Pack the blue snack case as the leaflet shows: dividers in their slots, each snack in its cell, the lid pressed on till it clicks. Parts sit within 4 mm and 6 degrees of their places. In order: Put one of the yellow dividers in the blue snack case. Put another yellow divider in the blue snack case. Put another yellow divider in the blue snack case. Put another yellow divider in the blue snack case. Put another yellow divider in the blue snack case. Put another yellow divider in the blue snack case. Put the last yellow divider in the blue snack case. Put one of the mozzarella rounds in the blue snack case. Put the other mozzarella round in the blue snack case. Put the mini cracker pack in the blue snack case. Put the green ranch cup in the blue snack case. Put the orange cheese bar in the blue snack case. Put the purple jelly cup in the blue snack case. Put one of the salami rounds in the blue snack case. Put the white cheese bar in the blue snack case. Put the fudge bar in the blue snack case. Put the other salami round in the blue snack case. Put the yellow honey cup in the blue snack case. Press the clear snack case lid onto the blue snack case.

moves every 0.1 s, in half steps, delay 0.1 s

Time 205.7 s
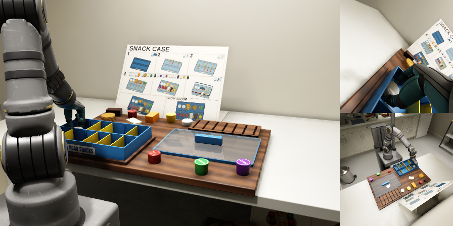C518 R426588496500600500537500593017t514519604i512559606m506538553e434497408

R503500500t500506499i501494499
Rt499500500i501500500
R503502500t500499500i501501500
Rt500499500i500502500
Rt500498500i500502500
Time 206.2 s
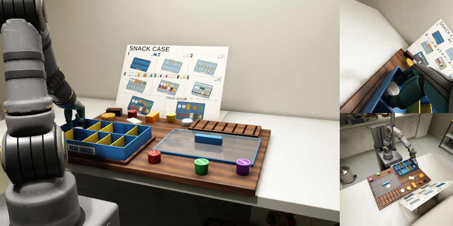C518 R426589496500600500537500593020t514516604i513561606m506538553e434497408

Rt500498500i500502500
Rt500495500i500505500m500499504
Ri500504500m500500505
Rt499498500i500502500m500500505
R501484501m500500505
R501454501t499500500i500502499m500500504
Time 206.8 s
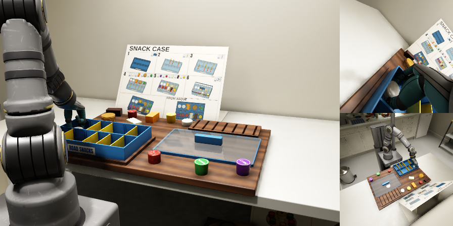C518 R426589496500600500537500593025t513513605i513564606m505537557e434497408

R514428503m500499504
R537416507
R568426513t500496500i500504500
R598448520
R621472526t500496500
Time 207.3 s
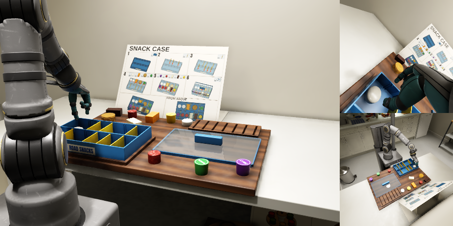C518 R434574498500600500537500593029t513511605i512569605m505536562e437496401

R634488528
R639496528
R641498529
R641498529
R642500528
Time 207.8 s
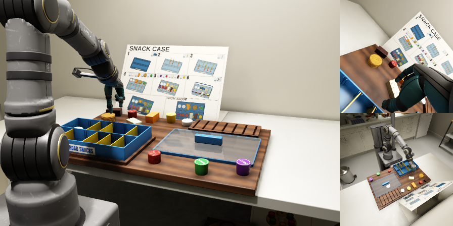C518 R463573504500600500537500593031t512509605i512569605m505536562e440497408

R642500528
R642500528
R641500529
R639500528
R636506528e558542558
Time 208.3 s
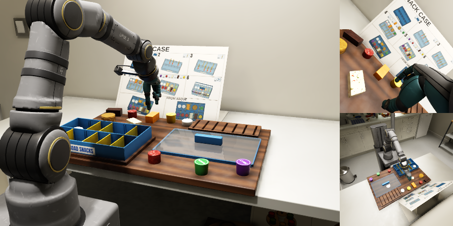C518 R492573510500600500537500593031t512509605i512569605m505536562e449502419

R629514526
R611530521
R584548516
R553552510
R527536505
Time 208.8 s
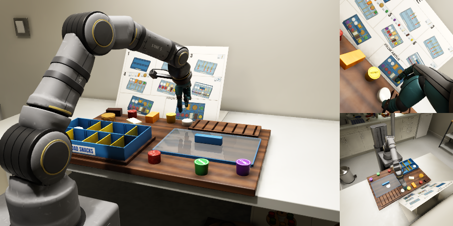C518 R514579514500600500537500593031t512509605i512569605m505536562e461511429

hold
R501504499500500500500
hold
R500500500
hold
R500500500
R500514500
